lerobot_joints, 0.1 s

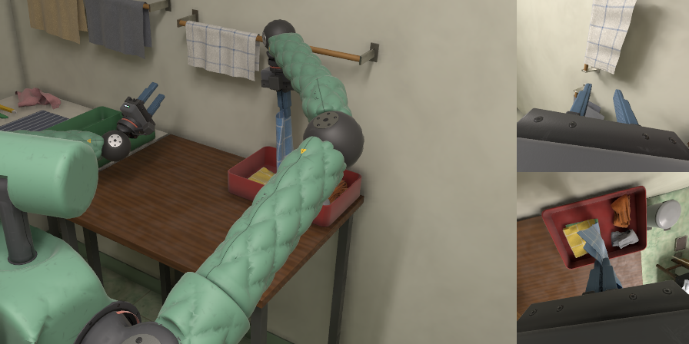R joints 113 6 -101 56 -72 101 -132, 938 61 263, 0 -13 -99, 0 -99 13, 2. L joints 94 73 -99 116 -45 -54 33, 839 444 264, 87 0 50, 50 0 -87, 40. Torso joints 457. Camera -357 -710 903, 73 48 -48, 56 -83 2
{"right_j1.pos": 112.8, "right_j2.pos": 6.2, "right_j3.pos": -100.6, "right_j4.pos": 55.7, "right_j5.pos": -72.4, "right_j6.pos": 101.3, "right_j7.pos": -132.4, "right_grip.pos": 2, "left_j1.pos": 93.9, "left_j2.pos": 73.5, "left_j3.pos": -98.7, "left_j4.pos": 116.3, "left_j5.pos": -44.7, "left_j6.pos": -54.0, "left_j7.pos": 33.2, "left_grip.pos": 37, "t1.pos": 456.9}

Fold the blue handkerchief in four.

{"right_j1.pos": 112.2, "right_j2.pos": 4.8, "right_j3.pos": -100.9, "right_j4.pos": 54.8, "right_j5.pos": -72.8, "right_j6.pos": 101.3, "right_j7.pos": -132.0, "right_grip.pos": 3, "left_j1.pos": 93.9, "left_j2.pos": 73.5, "left_j3.pos": -98.7, "left_j4.pos": 116.4, "left_j5.pos": -44.7, "left_j6.pos": -54.0, "left_j7.pos": 33.2, "left_grip.pos": 37, "t1.pos": 456.9}
